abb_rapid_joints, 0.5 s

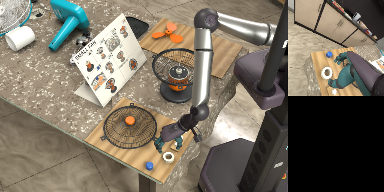R joints -70 73 44 98 52 -47 -66, -34 541 85, 0 1 -100, 20 98 1, 61, tips 15 9 124, 23 85 125, 6 85 125, -10 40 66, -21 39 60. Torso joints 790. Base. Camera -839 946 1391, 64 -23 -74, -35 -94 -1
MoveAbsJ [-69.7,73.4,44.1,97.8,52.3,-47.2,-65.7], vmax, fine, tool0;
g_MoveTo 60.7;
Set_thumb [14.8,9.0,124.4];
Set_index [23.3,84.9,125.5];
Set_middle [6.1,84.5,125.3];
Set_ring [-10.1,40.1,66.2];
Set_little [-21.1,39.3,59.8];
Set_torso [790.0];
Set_base [0.0,0.0,0.0];

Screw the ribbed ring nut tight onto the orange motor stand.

MoveAbsJ [-70.3,74.1,43.7,96.9,52.6,-46.7,-66.5], vmax, fine, tool0;
g_MoveTo 60.8;
Set_thumb [14.9,8.7,124.4];
Set_index [23.4,84.4,125.5];
Set_middle [6.1,84.2,125.0];
Set_ring [-10.2,40.1,66.3];
Set_little [-21.4,39.3,59.7];
